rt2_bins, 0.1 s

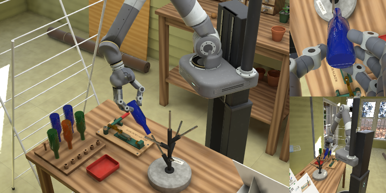R 437 28 298, -19 44 -88, 98 12 -15, 40, tips 0 -28 175, 30 23 176, 0 35 179, -30 16 174. Base. Camera 925 1433 1388, -30 -76 -58, -92 38 -3

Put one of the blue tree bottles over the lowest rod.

0 125 126 126 128 128 128 213 128 128 128 128 128 128 128 128 128 128 128 128 128 128 128
